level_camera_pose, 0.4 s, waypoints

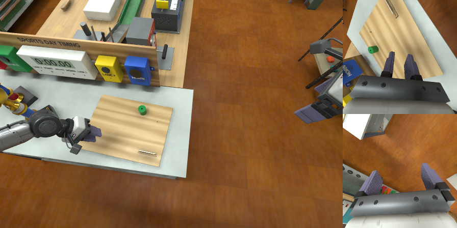R 357 333 184, -5 100 7, 74 -1 68, 94. L -311 603 184, 52 85 3, -75 47 -47, 26. Base. Camera 1627, 0 91 42, 100 0 0
R589583296495600507574499568094 L422651296552585503425547453026 B500500500

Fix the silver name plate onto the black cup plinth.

L440661292565576493468519407026
